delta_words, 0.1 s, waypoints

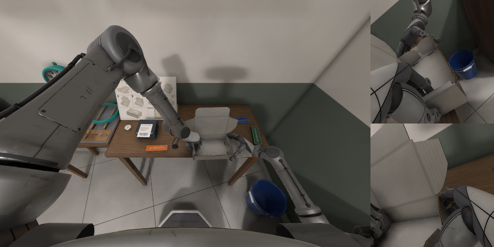R 245 644 384, -88 47 -3, -3 0 100, 104, tips 7 -28 125, 24 129 123, 6 129 125, -11 125 124. L 47 649 371, 0 100 0, -99 0 -13, 3, tips 17 -41 133, 27 -59 134, 6 -61 133, -12 -63 130. Base. Head 0 49. Camera 1479, 0 75 66, 100 0 0

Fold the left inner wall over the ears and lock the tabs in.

R left 1 tipaway 0t499499499i500500501m500500500r500500500 L down 8 near 1 tipaway 0 close 3t505460477i494520490m500510496r500504498 B500500500 E499500
